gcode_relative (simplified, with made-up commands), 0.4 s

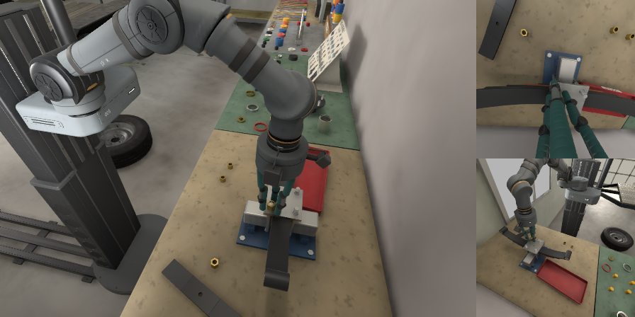R 641 -144 161, -1 0 -100, -77 64 0, 28. Base. Camera 633 -539 669, -14 72 -68, 98 21 2

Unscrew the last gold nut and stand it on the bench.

G91 G1 X0.3 Y-0.2 Z0.1 A-0.1 B0.1 C-41.9 S28.4
